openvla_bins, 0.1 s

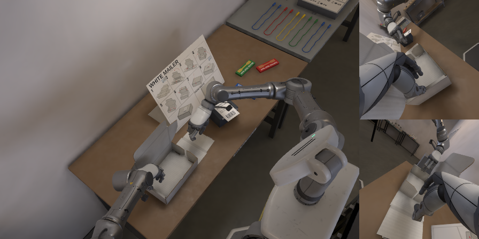R 81 78 1494, -10 71 70, -65 49 -59, 18, tips 16 27 122, 17 75 123, 7 47 80, -11 43 71. L -103 271 1375, 6 56 83, -64 66 -40, 30, tips 15 -27 134, 25 -73 135, 6 -73 135, -11 -44 65. Base. Camera 1376, -7 -56 -82

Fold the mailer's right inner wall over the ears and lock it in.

135 125 140 131 130 127 44 128 128 128 128 128 128 128 128 128 128 128 128 137 120 135 132 125 130 83 128 131 127 128 125 128 127 125 128 128 128 129 128 128 128
